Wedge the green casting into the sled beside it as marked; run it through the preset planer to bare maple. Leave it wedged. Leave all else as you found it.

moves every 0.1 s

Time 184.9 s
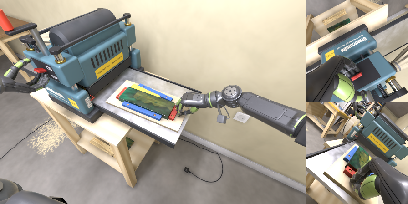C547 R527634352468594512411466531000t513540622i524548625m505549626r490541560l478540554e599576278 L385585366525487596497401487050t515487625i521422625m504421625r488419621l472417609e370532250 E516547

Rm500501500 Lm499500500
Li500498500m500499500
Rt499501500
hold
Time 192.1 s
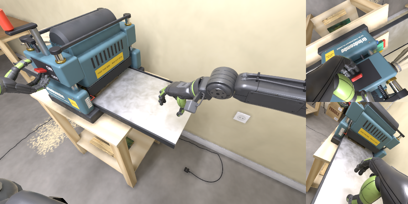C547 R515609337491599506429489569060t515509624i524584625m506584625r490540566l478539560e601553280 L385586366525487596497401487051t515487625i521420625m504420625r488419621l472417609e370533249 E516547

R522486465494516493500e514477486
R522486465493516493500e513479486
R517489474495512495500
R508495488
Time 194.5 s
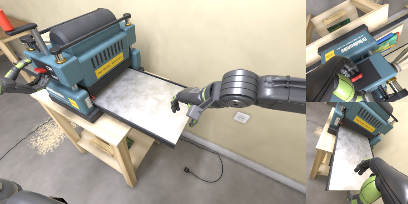C547 R523604325500600500443500582060t515509624i524584625m506584625r490540566l478539560e607544274 L385586366525487596497401487051t515487625i521420625m504420625r488419621l472417609e370533250 E516547

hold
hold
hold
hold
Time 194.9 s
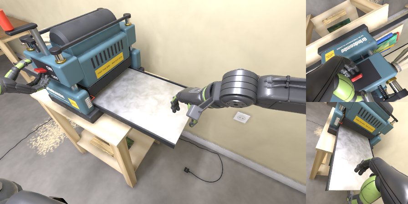C547 R523604325500600500443500582060t515509624i524584625m506584625r490540566l478539560e607544274 L385586366525487596497401487051t515487625i521420625m504420625r488419621l472417609e370533250 E516547

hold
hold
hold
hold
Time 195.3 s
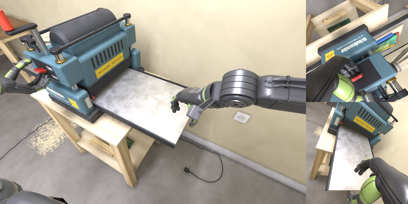C547 R523604325500600500443500582060t515509624i524584625m506584625r490540566l478539560e607544274 L385586366525487596497401487051t515487625i521420625m504420625r488419621l472417609e370533250 E516547

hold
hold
L500500499499500500500
L501506500494500501500
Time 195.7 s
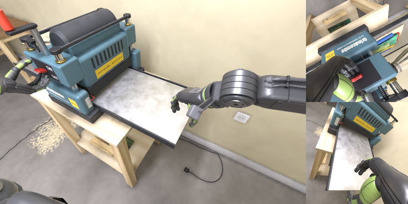C547 R523604325500600500443500582060t515509624i524584625m506584625r490540566l478539560e607544274 L385587366525488596497401489051t515487625i521420625m504420625r488419621l472417609e370532250 E516547

L502512501490500502500
L503515501491500502500
L502514501495500501500
L501513499498500501500
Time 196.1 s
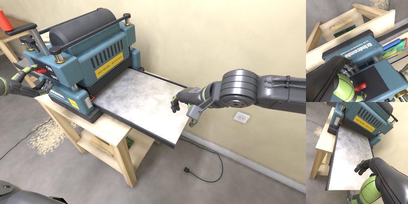C547 R523605325500600500443500582060t515509624i524584625m506584625r490540566l478539560e607544274 L385594367525499597499400500051t515487625i521420625m504420625r488419621l472417609e373527257 E516547

L500512498
L500513498
L501513499t501495499
L501506499t501492499
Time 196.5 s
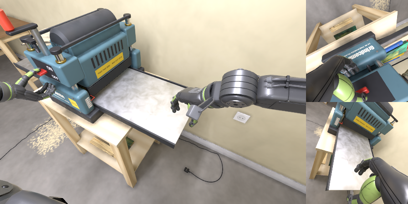C547 R523604325500600500443500582060t515509624i524584625m506584625r490540566l478539560e607544274 L385599367525500597500400500055t515490624i521420625m504420625r488419621l472417609e372531258 E516547

L501497499t501492499
L500490498t500498500
L501489497
L501492497500500500500
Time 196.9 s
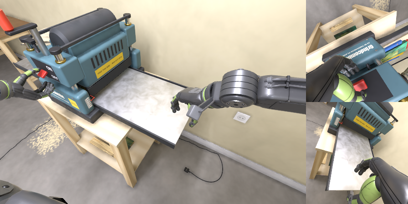C547 R523604325500600500443500582060t515509624i524584625m506584625r490540566l478539560e607544274 L385596367525500597500400500051t515486624i521420625m504420625r488419621l472417609e372529257 E516547

Lt500501500
hold
hold
hold
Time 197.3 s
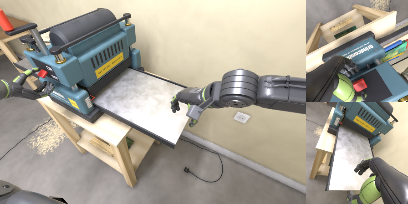C547 R523604325500600500443500582060t515509624i524584625m506584625r490540566l478539560e607544274 L385596367525500597500400500051t515487624i521420625m504420625r488419621l472417609e372528257 E516547

hold
hold
L495496489t500504500i500496500m500496500r500496500l500498500
L488494480
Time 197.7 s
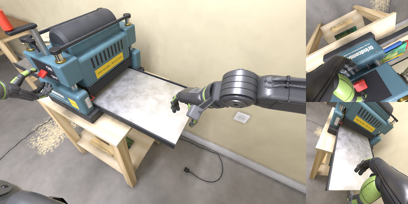C547 R523604325500600500443500582060t515509624i524584625m506584625r490540566l478539560e607544273 L383595364525500597500400500055t515488624i521418625m504418625r488417621l472416609e372528255 E516547

L483492477502500499500l500498500
L479493480503500499500l500498500
L474494484505500499500l500498500e496512477
L470495486507500499500
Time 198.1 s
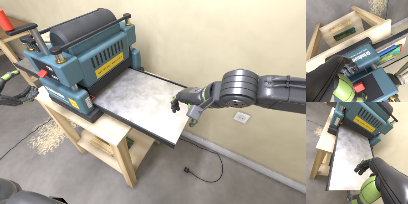C547 R523604325500600500443500582060t515509624i524584625m506584625r490540566l478539560e607544274 L373593356525494597498400494059t515490624i521416625m504416625r488415621l472413609e371531245 E516547

L468496486507500498500
L470496487507500498500
L482497491
R501499499 L494498496
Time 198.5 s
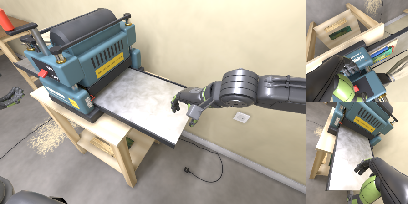C547 R523604325500600500443500582060t515509624i524584625m506584625r490540566l478539560e607544274 L363592352525486596496401487059t515490624i521416625m504416625r488415621l472413609e370539237 E516547

L500498499
hold
hold
hold
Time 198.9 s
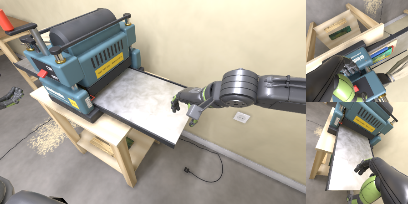C547 R523604325500600500443500582060t515509624i524584625m506584625r490540566l478539560e607544274 L363592352525486596496401487059t515490624i521416625m504416625r488415621l472413609e369538237 E516547

hold
hold
hold
hold
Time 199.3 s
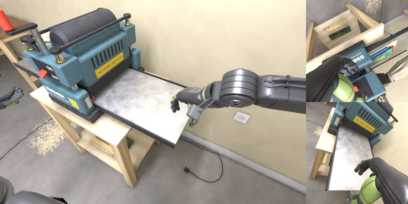C547 R523604325500600500443500582060t515509624i524584625m506584625r490540566l478539560e607544274 L363592352525486596496401487059t515490624i521416625m504416625r488415621l472413609e370538237 E516547

hold
hold
hold
hold
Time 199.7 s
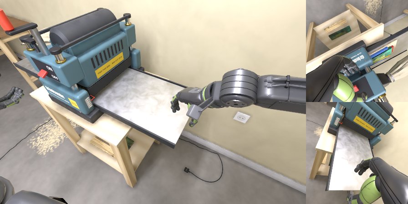C547 R523604325500600500443500582060t515509624i524584625m506584625r490540566l478539560e607544274 L363592352525486596496401487059t515490624i521416625m504416625r488415621l472413609e369538237 E516547

done
